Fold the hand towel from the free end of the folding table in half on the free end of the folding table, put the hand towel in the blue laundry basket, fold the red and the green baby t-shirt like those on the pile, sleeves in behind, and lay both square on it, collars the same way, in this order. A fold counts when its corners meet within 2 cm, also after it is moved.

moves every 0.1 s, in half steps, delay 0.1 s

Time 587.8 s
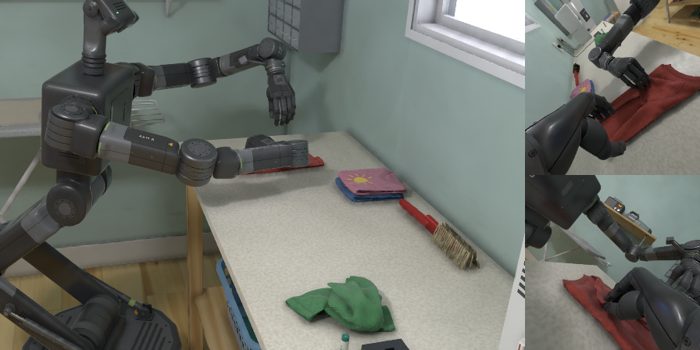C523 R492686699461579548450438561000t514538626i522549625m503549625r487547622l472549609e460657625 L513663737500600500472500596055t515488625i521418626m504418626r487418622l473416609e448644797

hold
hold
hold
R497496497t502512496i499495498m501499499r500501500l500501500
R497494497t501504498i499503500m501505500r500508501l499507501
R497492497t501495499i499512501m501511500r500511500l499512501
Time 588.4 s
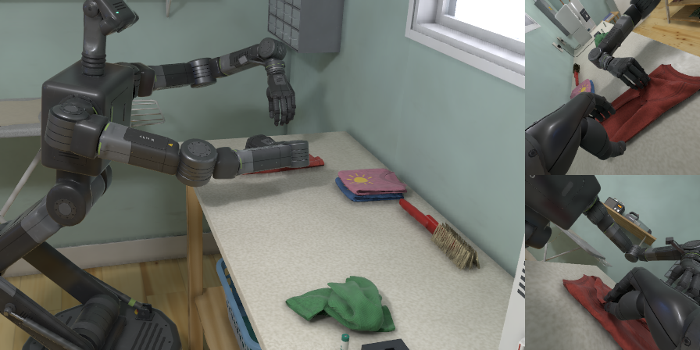C523 R492686699461579548450438561000t514537625i522549625m504550625r487548622l472550609e460657625 L513663737500600500472500596055t515488625i521418626m504418626r487418622l473416609e448644797

Rt501492499i499514500m500511500r500512500l500513500
R499494499t501491499i500514499m500510500r501507499
R499494499t500495500i500507499r500507500l501506499
Rl501504500
R496496499r500503500
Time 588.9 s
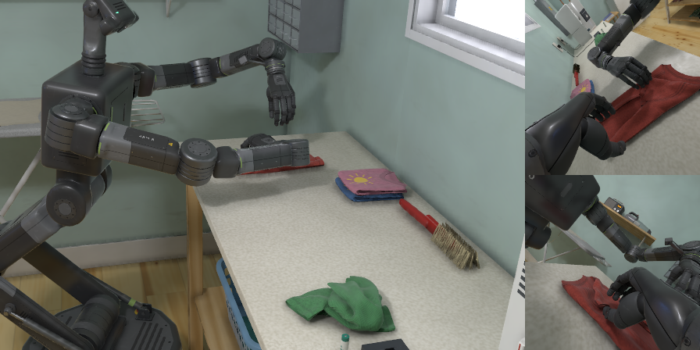C523 R492685699461579548450438561020t515529624i521565625m504564625r487563622l472565609e460656625 L513663737500600500472500596055t515488625i521418626m504418626r487418622l473416609e448644797

Rl500501500
hold
hold
R500496492493502496500
R504496487489504492500
R504494484486504489500
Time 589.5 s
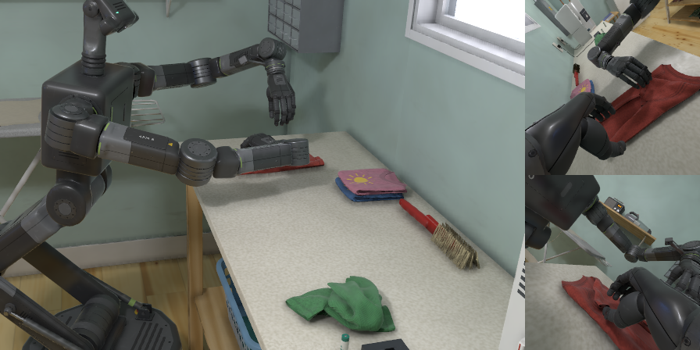C523 R492685699462580547450440562021t515529625i521564625m504564625r488565621l472567609e460656624 L513663737500600500472500596055t515488625i521418626m504418626r487418622l473416609e448644797

R504496484484504487500
R504496484484504487500
R506496486484506487500
R501494487486506489500
R500492486487508490500e503476475
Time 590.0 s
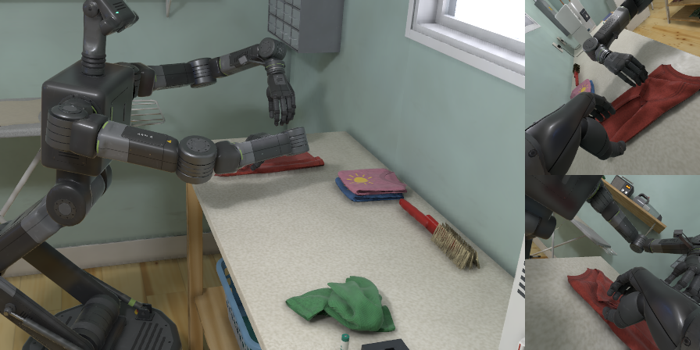C523 R495684695474590535447456573021t515529625i521564625m504564625r488565621l472567609e461651617 L513663737500600500472500596055t515488625i521418626m504418626r487418622l473416609e448644797

R500492486489508492500
R501492487487508493500
R500492489486508492500
R500492489487508490500
R500494492
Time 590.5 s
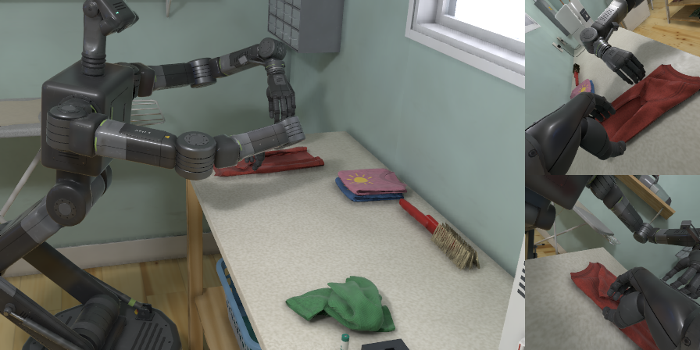C523 R496683691484595526450470581021t515529625i521564625m504564625r488565621l472567609e461645611 L513663737500600500472500596055t515488625i521418626m504418626r487418622l473416609e448644797

R499496496497502497500
hold
hold
hold
R490486504494504497500t500494500i500506501m500506500r500506500l500506500 L501500507501498499500
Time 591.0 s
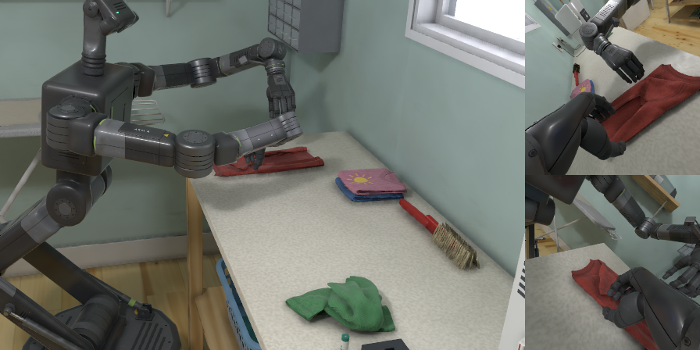C523 R496683691486596524450473582021t515529625i521564625m504565625r488565621l472567609e461645610 L513663737500600500472500596055t515488625i521418626m504418626r487418622l473416609e448644797

R483476511489510494500t500489500i500512501m500512500r500510500l500512500 L506502514
R479470516484512493500t500485500i500516500m500514500r500511500l500516500 L509504520500496500500
R479470519483514492500t500483500i500517500m500515500r500513501l500517500 L509506520
R480470517484514490500t500482500i500517500m500517500r500516501l500516498 L510506518500496500500
R479472516486512492500t500482500i500517500m500518500r500518500l500513496 L509504517
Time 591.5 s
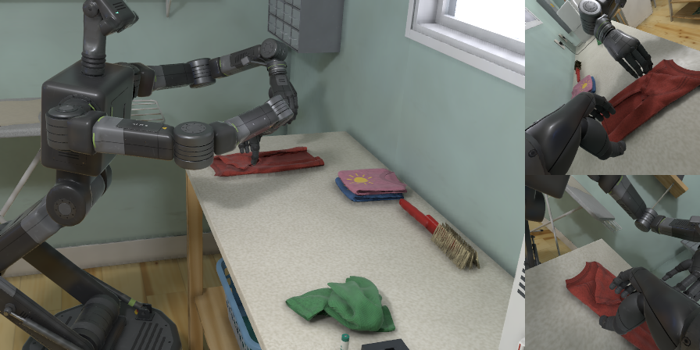C523 R492677695494599512458487590064t515507625i521588626m504586625r487584623l472591609e461636608 L516665742500600500469500595055t515488625i521418626m504418626r487418622l473416609e447644798

R472484520489508494500t501486500i500512500m500517500r500517499l501509496e500466506 L509504517501496499500
R464494526491506497500t500489499m500511500r500512499l500508496 L510504518
R459500527494504497500i500505499r500508499l500505497 L509506520500496500500
R459502527494502497500r500504500 L509506517
R459502527494502497500 L509504517500498500500
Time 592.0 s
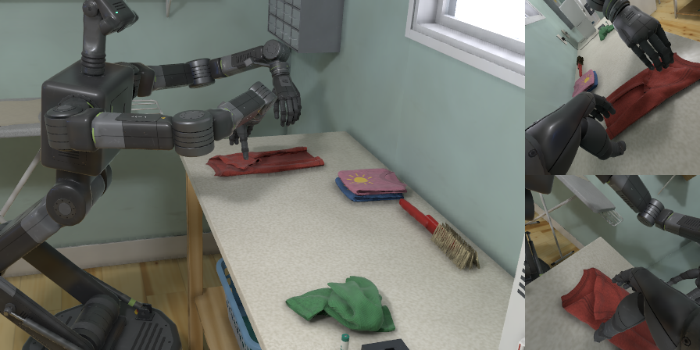C523 R485675700498600505462495593096t515491624i521602625m504603626r487603621l473599605e461631609 L518667747500600500466500594055t515488625i521418626m504418626r487418622l473416609e447645798

R462502527496502499500 L507504515501498499500
R475500517499502499500 L504502510
L500500503500498500500
hold
hold
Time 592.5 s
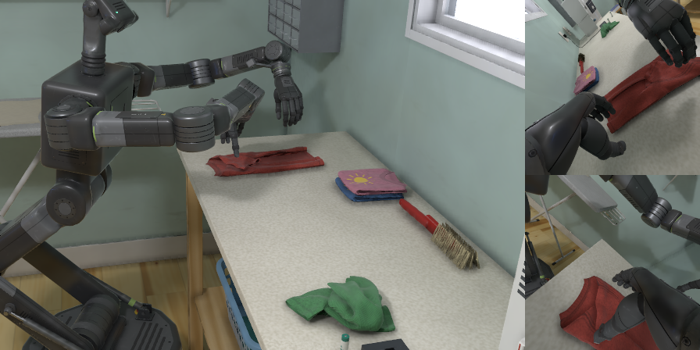C523 R479676705500600502464498593096t515490624i521603625m504603626r487604622l473599605e461629611 L520668750500600500465500594055t515488625i521418626m504418626r487418622l473416609e446645798

hold
R501518499e501504504
R504540501
R504552501
R504550501 L499496499
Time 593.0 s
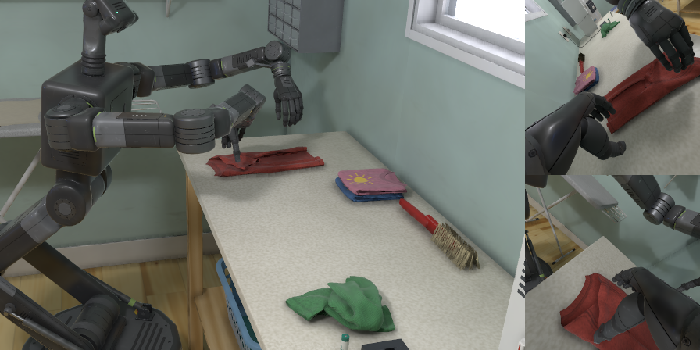C523 R480683705499600502464498593096t515490624i521603625m504603626r487604622l473599605e461632612 L520668750500600500465500594055t515488625i521418626m504418626r487418622l473416609e446645798

R503536500
R499520499
R499510499
R499510499
R499506499
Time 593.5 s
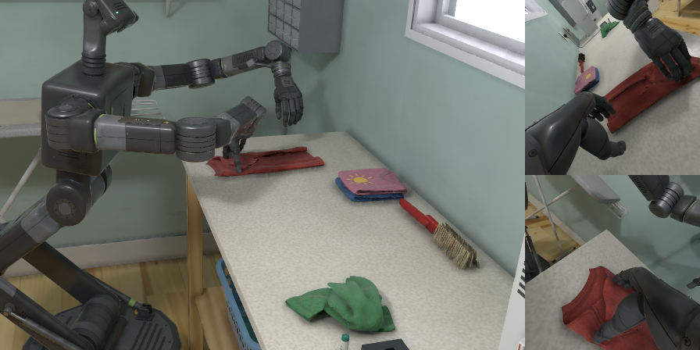C523 R481689705499600502464498593096t515490624i521603625m504603626r487604622l473599605e461636612 L520668750500600500465500594055t515488625i521418626m504418626r487418622l473416609e446645798

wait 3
R497500497
Rt501501500
hold
hold
Rm500500499
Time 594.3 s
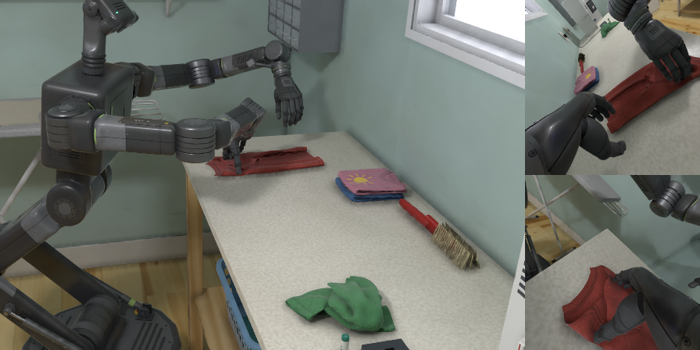C523 R481690705500600502464498593096t515490624i521603625m504603625r487604622l473599605e461637612 L520668750500600500465500594055t515488625i521418626m504418626r487418622l473416609e446645798

hold
R491500497
R479498493500502500500
R469498489e497488483
R466498486500504500500m500500501
R467498488
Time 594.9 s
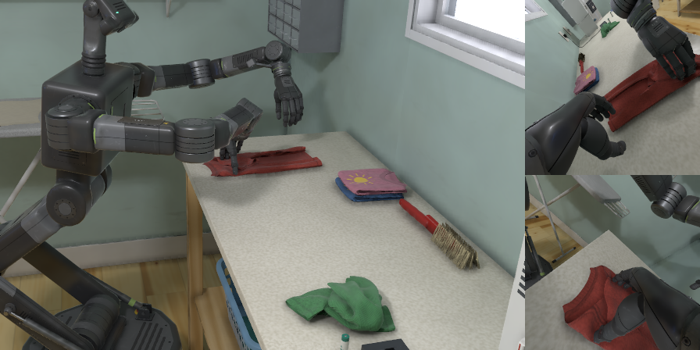C523 R478690704500600502464498593096t515490623i521603625m504603625r487604622l473599605e461636610 L520668750500600500465500594055t515488625i521418626m504418626r487418622l473416609e446645798

R466498489t501501500
R466500489500502500500t501502500
R467500488500504500500
R473500490t501503500
R486498494
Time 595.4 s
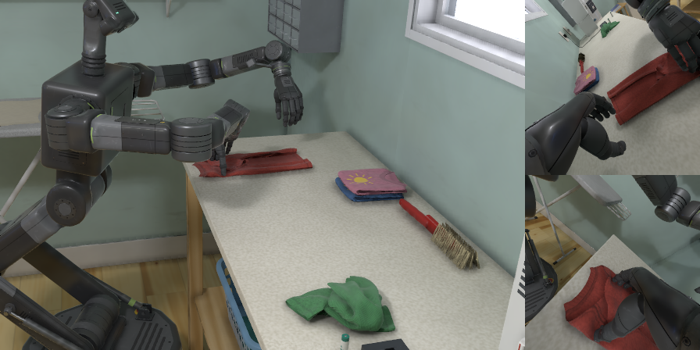C523 R469690701500600502468498595096t515492623i521603625m504604625r487604622l473599605e459633603 L520668750500600500465500594055t515488625i521418626m504418626r487418622l473416609e446645798

hold
hold
Rt500501501
hold
Rm501499500
Rt500501500
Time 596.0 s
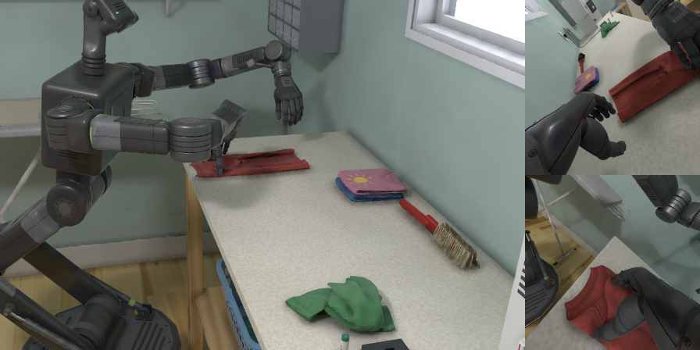C523 R468690701500600502468498595094t516494624i521603625m504604625r487604622l473599605e459633603 L520668750500600500465500594055t515488625i521418626m504418626r487418622l473416609e446645798

R496500499
R487500496500502500500
R477498492
R472498489500502500500
R472500489500502500500e496488490
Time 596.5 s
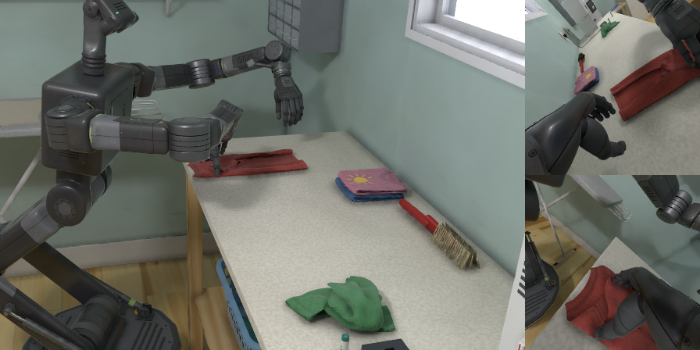C523 R465690700500600502469498595094t515495624i521603625m504603625r487604622l473600605e459632602 L520668750500600500465500594055t515488625i521418626m504418626r487418622l473416609e446645798

R473500490500502500500
R473498490500504500500m499500500
R473498490
R472498489500502500500
R470500490500502500500
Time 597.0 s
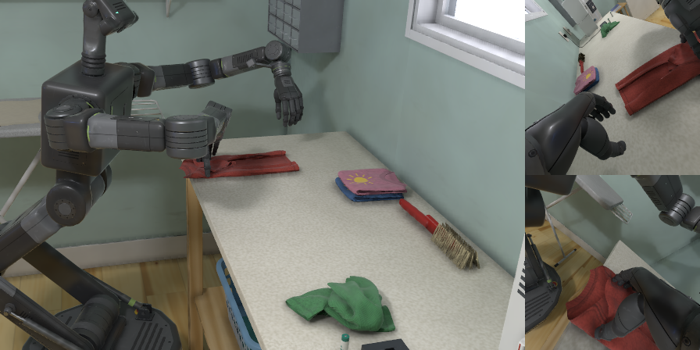C523 R459690697500600502471498596094t515495624i521603625m504603625r487604622l473600605e458630599 L520668750500600500465500594055t515488625i521418626m504418626r487418622l473416609e446645798

R473500490500502500500
R483498495m501500500
hold
hold
Rt501500500
hold
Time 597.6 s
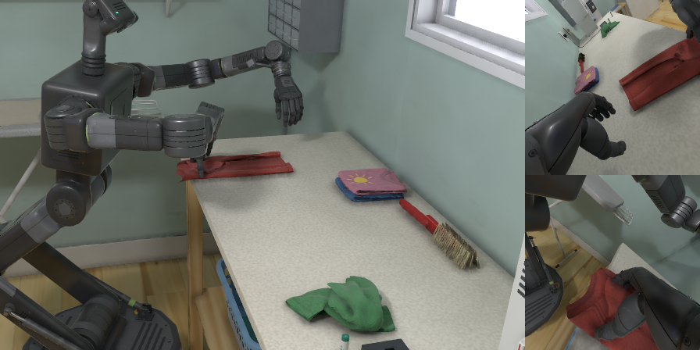C523 R455690696500600502472498596094t516494624i521603625m504603625r487604622l473601604e457628597 L520668750500600500465500594055t515488625i521418626m504418626r487418622l473416609e446645798

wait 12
Rm500499500
hold
hold
hold
hold
hold
hold
Rm499500500
hold
hold
hold
Rm501500500
hold
hold
Rm500500501
hold
hold
hold
hold
hold
Rm500501499
hold
hold
hold
hold
Rt500500499
hold
Rm500499500
Rt500500501
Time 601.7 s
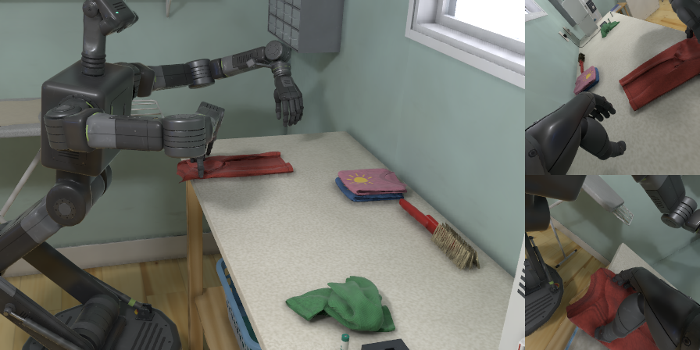C523 R455690696500600502472498596094t516495623i521603625m504604625r487604622l472601604e457628597 L520668750500600500465500594055t515488625i521418626m504418626r487418622l473416609e446645798

Rt500498501
Rt500498501
Rt500497500
Rt500497499
hold
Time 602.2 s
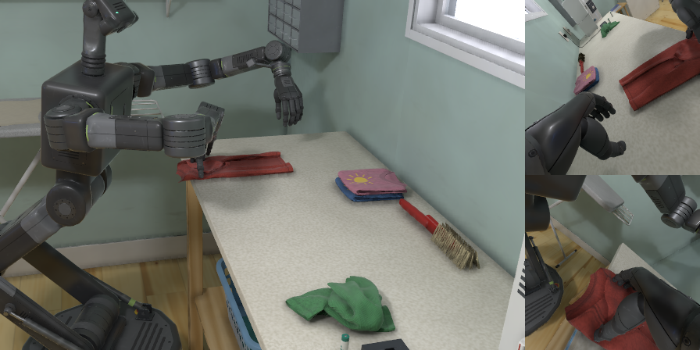C523 R455690696500600502472498596096t515491624i521603625m504603625r487604622l472601604e457628597 L520668750500600500465500594055t515488625i521418626m504418626r487418622l473416609e446645798

R497498497 Lt500503500i500498500m500498500r500497500l500498500
R497486497 L497492497t500508500i500493500m500493500r500492500l500496500
R499472499e497482497 L497484497i500493500
R499462499t500500501e497476503 L497480497
R499462499 L499480499l500497499
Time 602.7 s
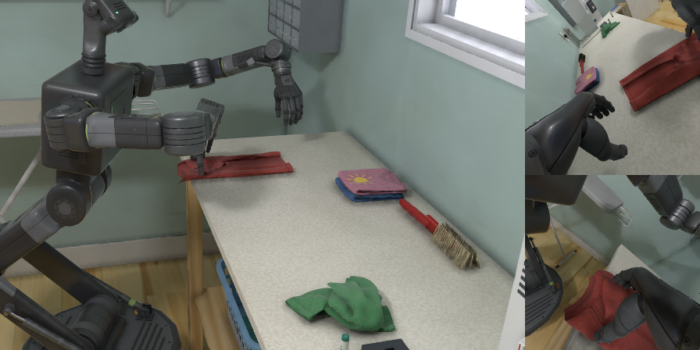C523 R455686696500600502472498596096t515490623i521603625m504603625r487604622l472601604e457627596 L520666749500600500465500594068t515495625i521412626m504411626r487411622l473411609e447645798

R499462499 L499482499
R500462497500502500500 L497480497
R507470484506514500500 L493486485497494497500e493492507
R519478469508528500500 L488490472493484496500
R526484459510536498500 L486492466490480496500
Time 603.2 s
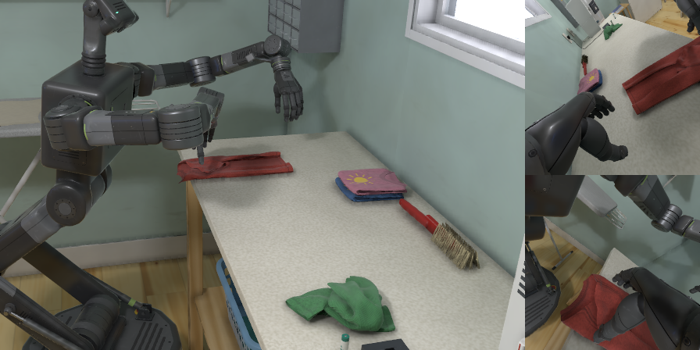C523 R456678694500600504478496598096t515490624i521603625m504603625r487604622l472601604e455622594 L519663748501600499462502592070t515496625i521411626m504411626r487410622l472409608e447643798

R526486459511536497500 L485494463490480496500
R526486459511536497500e464480451 L485496463490480496500
R526484459511536497500e461474454 L485496463490480496500
R526484459510536498500 L487494465490480496500
R525484460511538500500 L485494463489480497500
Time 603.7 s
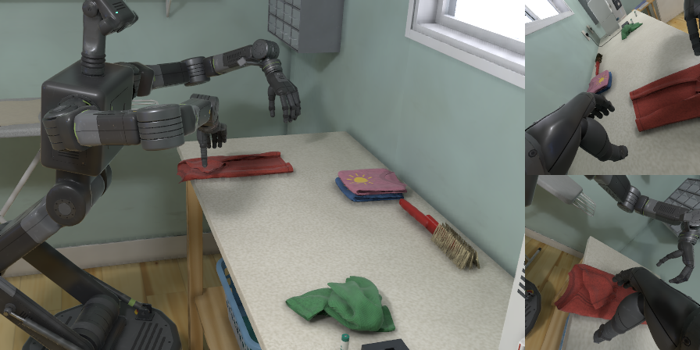C523 R465674683505599514514486598096t515490624i521603625m504603625r487604622l472601604e444616578 L516662737506599490444512582070t515496625i521411626m504411626r487410622l472409608e441644802

R526486462513536498500 L485494463490480496500
R525484460511536497500 L485494463490480496500
R526484459511536497500 L485496463490480496500
R525484460511536497500 L485496463490480496500
R525486460510536498500 L485494463490480496500
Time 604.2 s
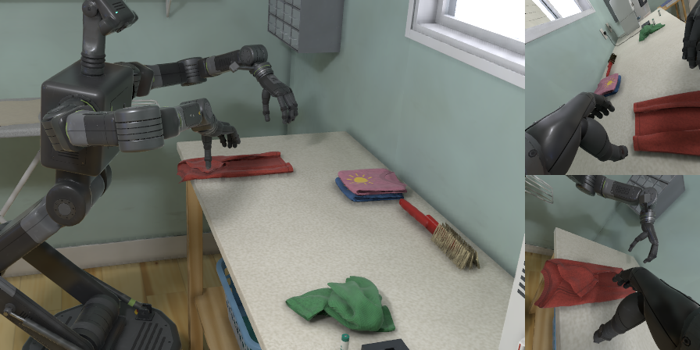C523 R472670675511597521541476588096t515490624i521603625m504603625r487604622l472601604e436615570 L514661729512598483432520571070t515496625i521411626m504411626r487410622l472409608e439645804

R528484460510538498500e474510475 L487494462490480496500
R526484462511538500500 L488494463491480497500
R526486462513536498500 L485496463490480496500
R525486460511536497500 L485494463490480496500
R525484460510536498500 L485494463490480496500
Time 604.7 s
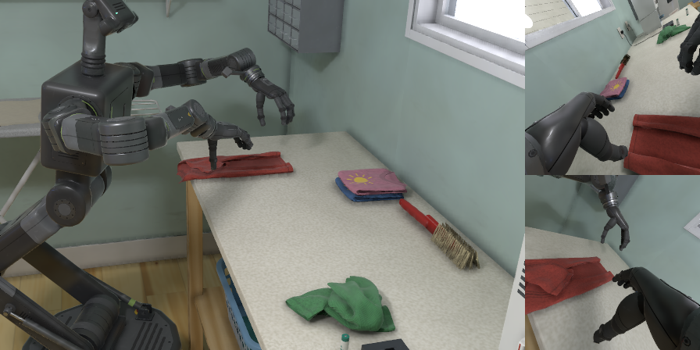C523 R481667664521594526569467564096t515490624i521603625m504603625r487604622l472601604e429621561 L511660718519595477421529554070t515496625i521411626m504411626r487410622l472409608e439646804

R526484462510538498500 L485494463490480496500e513500490
R526486462511538497500 L485496463490480499500
R525486463511536497500 L485496463490480499500
R525484463510536498500 L485496463490480496500
R525484463510536498500 L485496463490478496500
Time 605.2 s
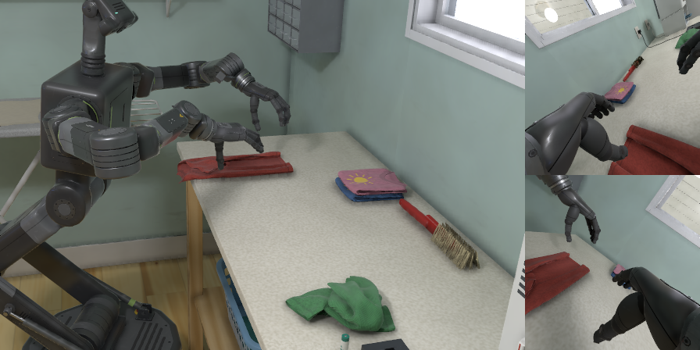C523 R488663655530592526584462538096t515490624i521603625m504603625r487604622l472601604e426625559 L508659710526593473414535538070t515496625i521411626m504411626r487410622l472409608e443647801

R525484463511536497500e497504497 L485496463490478496500
R526486462511536497500 L485496463490480496500
R528486463510536498500 L485494463490480496500
R526486464510538498500 L485494463490480496500
R525484466510536498500 L486496466491480497500
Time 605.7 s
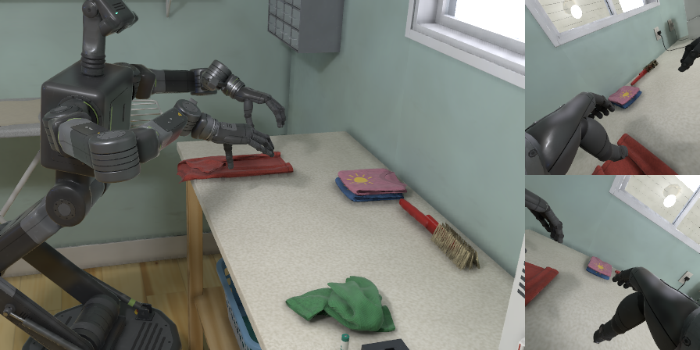C523 R495660646539589524591458505096t515490624i521603625m504603625r487604622l472601604e426626558 L506658700535589471410541517070t515496625i521411626m504411626r487410622l472409608e450651793

R514488477507524499500 L490498479494488497500
R506494491
L497496500
L497496500500500500500
hold
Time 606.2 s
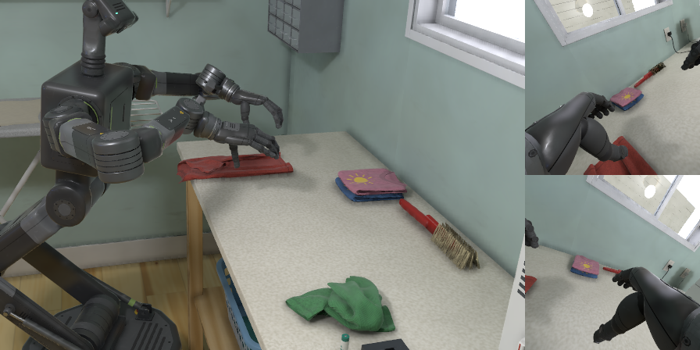C523 R499658642543588522590458490096t515490624i521603625m504603625r487604622l472601604e427627559 L504658696538587470410542509070t515496625i521411626m504411626r487410622l472409608e455653788

hold
hold
L499498501
R497498503 L500498503
hold
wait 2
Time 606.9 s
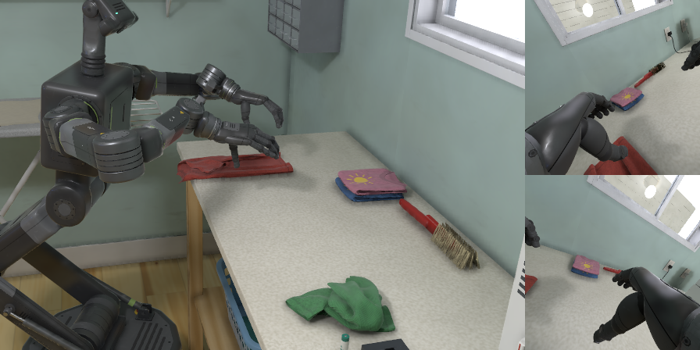C523 R499658642543588522590458491096t515490624i521603625m504603625r487604622l472601604e427627559 L505658697538588470410542509070t515496625i521411626m504411626r487410622l472409608e455653788

B498499502
B490496509
B478492520
B466487532
B457483540
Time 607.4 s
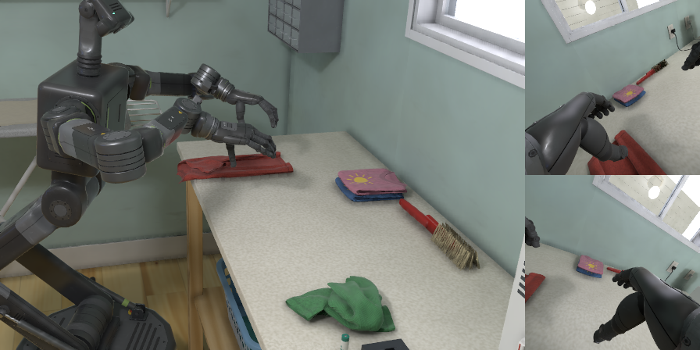C523 R493659647542588524591458496096t515490624i521603625m504603625r487604622l472601604e425626560 L496658702539588472409542504070t515496625i521411626m504411626r487410622l472409608e440653790

B449480547
L497498497 B445478551
R501502499 B443477554
B443477554
B446478551
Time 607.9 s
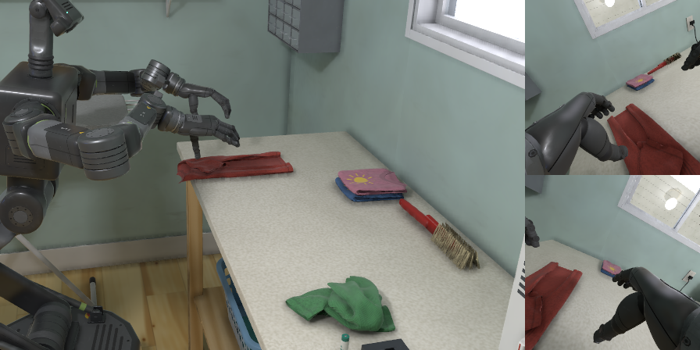C523 R466658660536588532590458513096t515490624i521603625m504603625r487604622l472601604e418627562 L458658714544587481410542487070t515496625i521411626m504411626r487410622l472409608e387653790

B452480546
B460484538
B470489528
B481493518
B492497508
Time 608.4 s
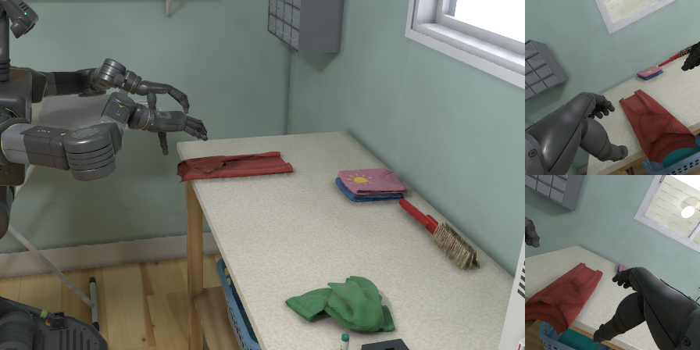C523 R447658665532587536587457525096t515490624i521603625m504603625r487604622l472601604e413627562 L432657718547587487413543475070t515496625i521411626m504411626r487410622l472409608e353653784

hold
hold
hold
hold
hold
